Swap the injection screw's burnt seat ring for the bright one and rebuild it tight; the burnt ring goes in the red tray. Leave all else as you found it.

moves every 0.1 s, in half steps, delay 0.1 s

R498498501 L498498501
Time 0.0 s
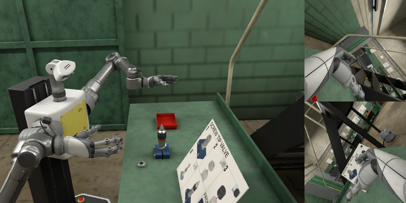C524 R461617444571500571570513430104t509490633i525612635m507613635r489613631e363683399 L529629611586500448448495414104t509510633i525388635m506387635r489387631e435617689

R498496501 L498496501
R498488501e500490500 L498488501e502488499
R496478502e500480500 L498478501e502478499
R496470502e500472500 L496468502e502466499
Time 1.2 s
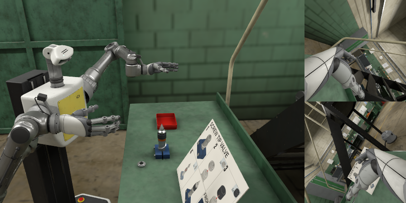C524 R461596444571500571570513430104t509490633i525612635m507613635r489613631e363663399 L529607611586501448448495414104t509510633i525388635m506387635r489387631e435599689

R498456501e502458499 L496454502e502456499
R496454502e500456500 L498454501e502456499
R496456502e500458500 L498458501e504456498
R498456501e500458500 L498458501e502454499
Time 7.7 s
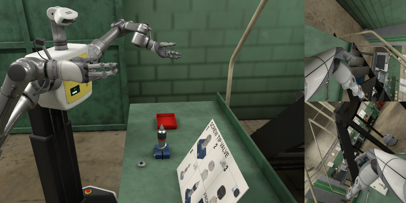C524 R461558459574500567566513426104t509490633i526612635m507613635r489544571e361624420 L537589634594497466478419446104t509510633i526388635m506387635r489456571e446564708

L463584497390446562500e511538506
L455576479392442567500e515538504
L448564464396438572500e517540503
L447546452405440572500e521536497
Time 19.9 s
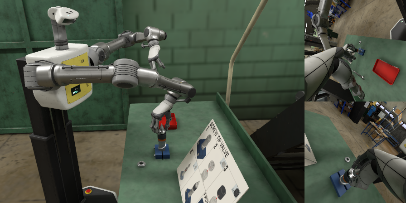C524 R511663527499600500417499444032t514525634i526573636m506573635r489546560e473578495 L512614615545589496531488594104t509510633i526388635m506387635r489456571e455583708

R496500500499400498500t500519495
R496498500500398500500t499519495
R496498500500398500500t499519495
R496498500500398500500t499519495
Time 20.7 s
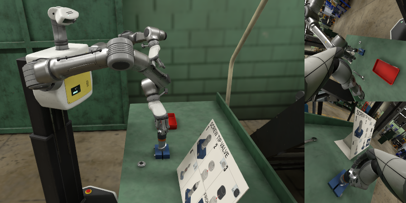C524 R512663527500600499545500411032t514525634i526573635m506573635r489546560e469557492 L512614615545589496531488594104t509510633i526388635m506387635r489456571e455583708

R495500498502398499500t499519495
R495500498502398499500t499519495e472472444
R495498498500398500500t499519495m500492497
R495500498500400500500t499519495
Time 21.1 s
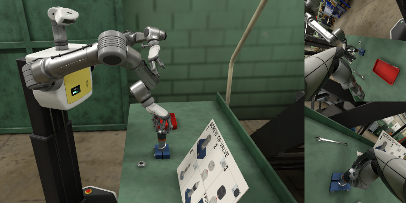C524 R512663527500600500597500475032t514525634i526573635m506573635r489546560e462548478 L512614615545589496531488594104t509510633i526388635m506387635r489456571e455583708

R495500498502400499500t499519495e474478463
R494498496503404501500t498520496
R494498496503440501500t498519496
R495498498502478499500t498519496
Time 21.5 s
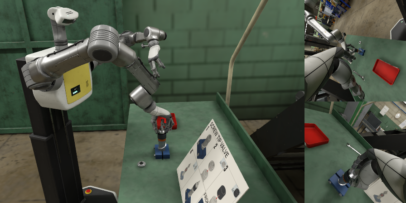C524 R511663527500600500593500538032t514525634i526573635m506573635r489546560e459544474 L512614615545589496531488594104t509510633i526388635m506387635r489456571e455583708

Rt498519495
Rt498519495
Rt498519495
Rt498519495
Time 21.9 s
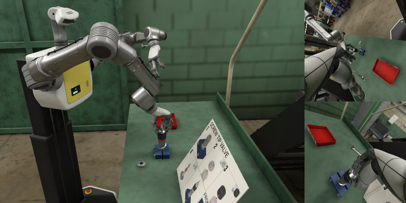C524 R511663527500600500589500547032t514525634i526573636m506574635r489546560e458543474 L512614615545589496531488594104t509510633i526388635m506387635r489456571e455583708

Rt499509498i499494499m500495499
Rt500499500i500499500m500499500
R497500497500508500500i500501500m500501500
R497500497500520500500
R495500498500546500500t500499500i500501500m500501500e507526486
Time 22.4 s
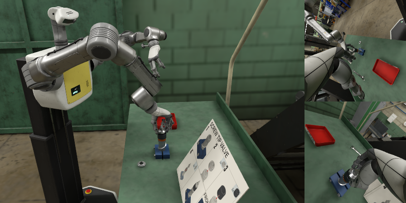C524 R511663527500600500592500540036t514523634i526575636m506576635r489546560e458544473 L512614615545589496531488594104t509510633i526388635m506387635r489456571e455583708

R496500500500578500500i500501500
R497500499500598500500t500497500i500502500m500503500e527536525
R498498501500604500500t500498500i499502499
R496498502497606499500t500499500e538524573
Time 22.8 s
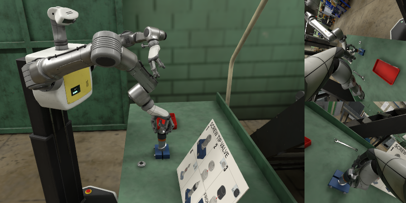C524 R511663527500600501599500485039t514522634i526577636m506577635r489546560e461550473 L512614615545589497531488594104t509510633i526388635m506387635r489456571e455583708

R496498502497608499500i500502500r500498504
R496498502498606501500t500501500r500497507
R497500499498606501500r500498508
R497500499498606501500r500499506
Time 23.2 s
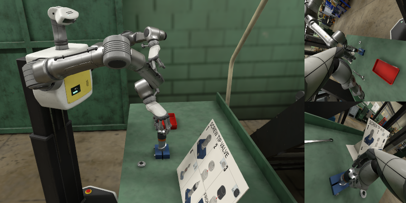C524 R511663527500600501558500419041t514522634i526579636m506579635r489544566e468556486 L512614616545589496531488594104t509510633i526388635m506387635r489456571e455583708

R498500501498606501500r500500504
R498500501500606500500
R496500502500606500500
R497498499500606500500
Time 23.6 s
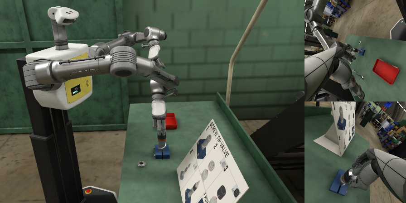C524 R511663527501600500482500402041t514522634i526579636m506579635r489543571e472567494 L512614615545589496531488594104t509510633i526388635m506387635r489456571e455583708

R497498499500606500500e509558509
R497500499500606500500
R497500499502606499500r500500501
R497500497502608499500
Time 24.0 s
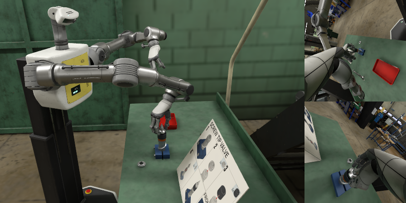C524 R511663527500600499417499444041t514522634i526579636m506579635r489543571e473578495 L512614615546589496531488594104t509510633i526388635m506387635r489456571e455583708

R498498496502606499500
R498498496502606499500
R497500499502606499500
R497500499502606499500e471516419
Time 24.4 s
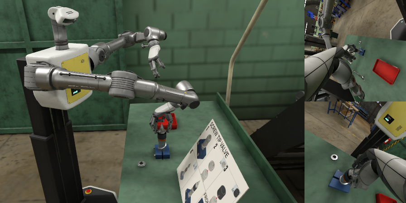C524 R511663527500600499404500529041t514522634i526579636m506579635r489543572e470588480 L512614615545589496531488594104t509510633i526388635m506387635r489456571e455583708

R497498497502606499500
R497496497504608498500
R497498499504608498500
R499496498504606498500
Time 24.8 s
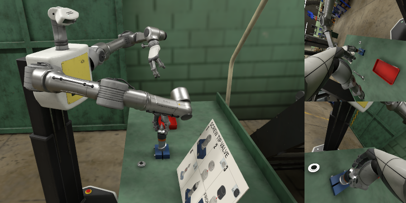C524 R511663527499600498445501584041t514522634i526579636m506579635r489543572e464588464 L512614615545589496531488594104t509510633i526388635m506387635r489456571e455583708

R497498499504606498500
R497496499504584498500
R497494499504540498500
R497496499503510497500
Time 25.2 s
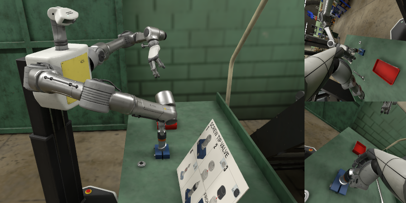C524 R511663527499600499509501600041t514522634i526579636m506579635r489543572e454583449 L512614615546589496531488594104t509510633i526388635m506387635r489456571e455583708

hold
R499500498502500499500
Rt501503500i500495500m500496500
Rt501505500i500494500m500495500
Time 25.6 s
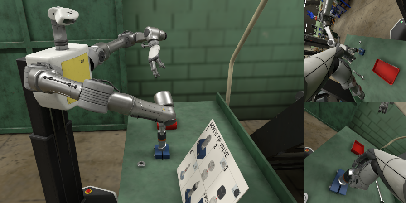C524 R511663527499600501510499600041t514522634i526579636m506579635r489543572e452583448 L512614615545589496531488594104t509510633i526388635m506387635r489456571e455583708

Ri500494500m500495500
Rt499500500i499498500m500499500
Rt500507499i499496499m500497499r500500499
R497498499500498500500t501514497i499493498m500494497r500500497
R497498497500492500500t502519495i499490497m500491496
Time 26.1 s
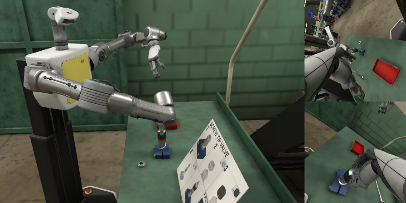C524 R511663527500600501510499600035t514524634i526575636m506576636r489543571e452583448 L512614615545589496531488594104t509510633i526388635m506387635r489456571e455583708

R497498499500480500500t501518495m500492497r500500497
R497498499499454498500t501518495i499489497m500491497r500500497e526516528
R497498499499422498500t501518496r500500497
R497498499500402500500t501518496r500500497
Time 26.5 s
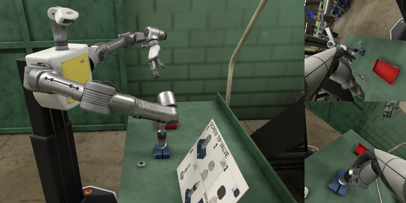C524 R511663527500600500492500600032t515526634i526574635m506575635r489544568e455585451 L512614615545589496531488594104t509510633i526388635m506387635r489456571e455583708

R497498499498394501500t501518496i498490498r500501497
R496498500498394501500t501518496r500501497
R496498500498394501500t501518496r500501497
R496498500497392499500t501518496r500501497
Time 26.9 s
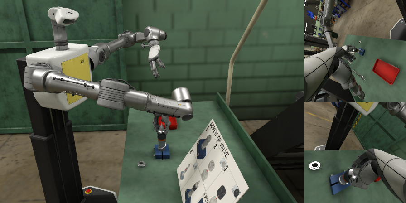C524 R511663527500600501426499567032t515526634i526574635m506575635r489544564e465589468 L513614615545589497531488594104t509510633i526388635m506387635r489456571e455583708

R496498500497394499500t501518496
R496498500496394500500t501519496r500501499
R496498500496394500500t501519495r500501499
R496498500497394499500t501519495m500492498e512460560
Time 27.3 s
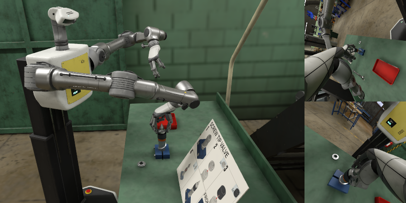C524 R511663527500600501400500493032t514526634i526574635m506574635r489545561e472586486 L512614615545589497531488594104t509510633i526388635m506387635r489456571e455583708

R496498500497394499500t501519495
R496498500497394499500t501519495
R496498500499392498500t501519495
R495498498499392498500t501519495
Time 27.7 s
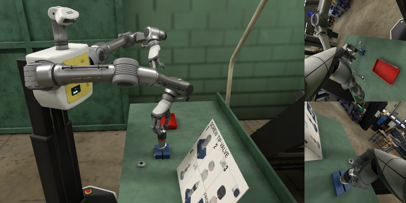C524 R511663527500600500435500424032t514526634i526574636m506574635r489546560e473576495 L512614615545589496531488594104t509510633i526388635m506387635r489456571e455583708

R495498498499394498500t501519495
R497498497499394498500t501519495e488442492
R497498499500392500500t501519495
R497498497500394500500t501519495
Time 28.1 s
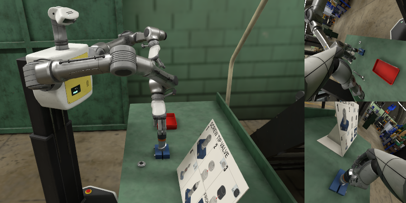C524 R511663527500600500519500402032t515526634i526574636m506574635r489546560e470561492 L512614615545589496531488594104t509510633i526388635m506387635r489456571e455583708

R497498497500394500500t500519495
R497498497502394499500t500519495
R497498497502394499500t500519495
R497498497502392499500t500519495e467472434
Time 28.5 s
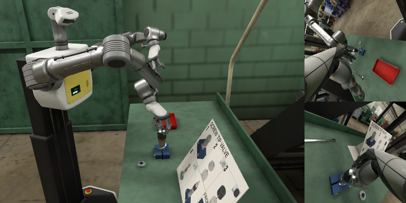C524 R511663527500600500577500436032t514526634i526574636m506574635r489546560e466554484 L512614615545589496531488594104t509510633i526388635m506387635r489456571e455583708

R495498498502394499500t500519495
R495498498502394499500t500519495
R495498498503392501500t500519495e476466480
R497498497503416501500t500519495
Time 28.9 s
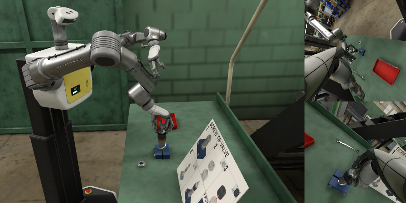C524 R511663527500600499599500510032t514526634i526574636m506574635r489546560e460549471 L512614615545589496531488594104t509510633i526388635m506387635r489456571e455583708

R497498497504460498500t500519495
Rt500519495
Rt500519495
Rt500519495
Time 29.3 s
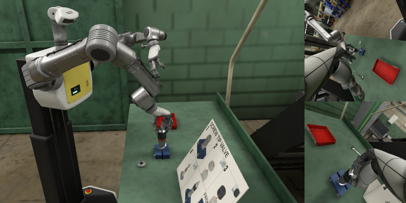C524 R511663527501600500589499547032t514526634i526574636m506574635r489546560e458544472 L512614616545589496531488594104t509510633i526388635m506387635r489456571e455583708

Rt500510498i499495499m500496499
Rt500499500i500499500m500499500
R496498500500508500500i500501500m500501500
R496498500500520500500
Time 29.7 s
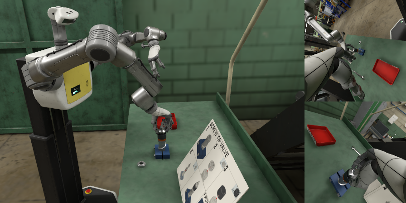C524 R511663527501600500589499546034t514524634i526574636m506575636r489546560e458544472 L512614615545589496531488594104t509510633i526388635m506387635r489456571e455583708

R495500498501544502500t500500499i500501500m500501500e506526489
R497500497500576500500t500499500i500501500m500501500e516536501
R496498502500598500500t500497500i500503500m500503500
R496498502499606498500t500498500e537528556
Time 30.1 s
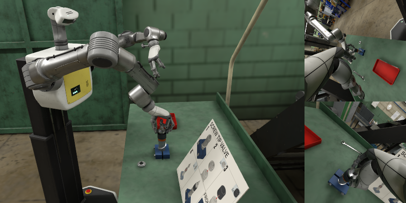C524 R511663527500600501600500505037t514523634i526577636m506576636r489546560e459549469 L512614615545589497531488594104t509510633i526388635m506387635r489456571e455583708

R496500502497606499500i499503500r500499502
R498498501497606499500t500501500r500499505
R496498502498606501500r500499507
R496500500498608501500r500499506
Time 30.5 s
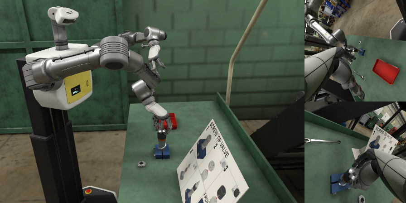C524 R511663527501600500573500432041t514522634i525580636m506579636r489545563e466555481 L512614616545589496531488594104t509510633i526388635m506387635r489456571e455583708

R496500500498606501500i500499500m501500500r500499505
R498500501500606500500r500499504e522550547
R498500501500606500500
R498500501500606500500
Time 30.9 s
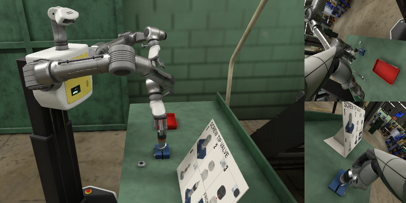C524 R511663527501600500502500400040t514522634i525579636m507579636r489544570e471565492 L512614615546589497531488594104t509510633i526388635m506387635r489456571e455583708

R497500499500606500500
R497500499500606500500
R497500499500604500500
R497500499500604500500r500500501
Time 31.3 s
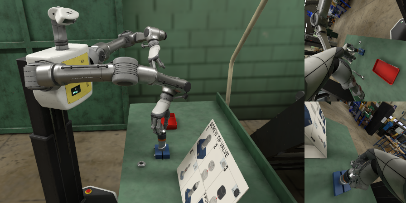C524 R511663527500600499430499428040t514522634i525579636m507579636r489544571e473577494 L512614615545589496531488594104t509510633i526388635m506387635r489456571e455583708

R497500497502606499500
R497500497502606499500
R497500497502606499500
R497500499502606499500
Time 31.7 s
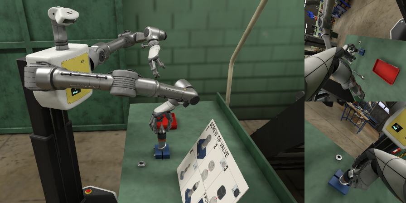C524 R511663527500600499400500499040t514522634i525579636m507579636r489544572e472587487 L512614615545589496531488594104t509510633i526388635m506387635r489456571e455583708

R498498496502606499500e471518419
R497498497502608499500
R497498499504608498500
R497498499504606498500
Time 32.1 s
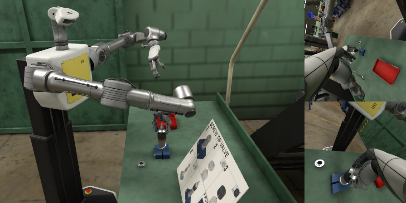C524 R511663527499600498429501570040t514522634i525579636m507579636r489544572e466590470 L512614615545589496531488594104t509510633i526388635m506387635r489456571e455583708

R497498499504608498500
R497498499504608498500
R497496499504582498500
R497496499503540497500
